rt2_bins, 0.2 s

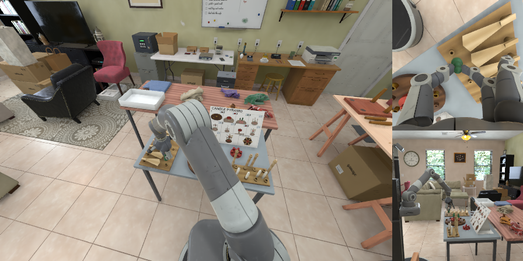R 565 373 97, 4 4 -100, 70 71 6, 11, tips 0 -18 175, 30 103 174, 0 16 177, -30 100 174. Base. Head 1 44. Camera 23 159 862, 71 1 -70, 2 -100 0

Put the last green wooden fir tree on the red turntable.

0 128 112 145 128 128 128 255 128 128 128 128 128 128 128 128 128 128 128 128 128 128 128 128 128
